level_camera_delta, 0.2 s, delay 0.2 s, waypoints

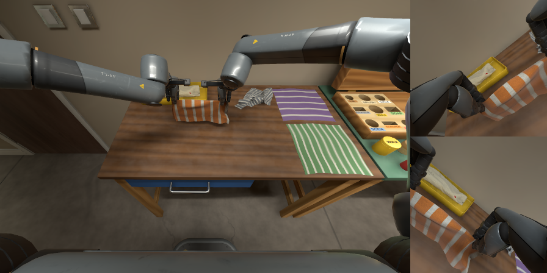R 70 426 526, 1 100 4, -1 -4 100, 0, tips 15 36 124, 24 50 125, 6 51 125, -13 48 121. L -126 424 530, 0 100 4, 0 4 -100, 0, tips 15 -38 124, 24 -50 125, 6 -50 125, -13 -47 121. Base. Head 0 52. Camera 1417, 0 79 62, 100 0 0

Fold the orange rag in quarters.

R500520470507499500500t505530487i499482491m500492495r500500500 L500530470507500500500t506468485i498518491m500510494r499500500 B500500500 E501500
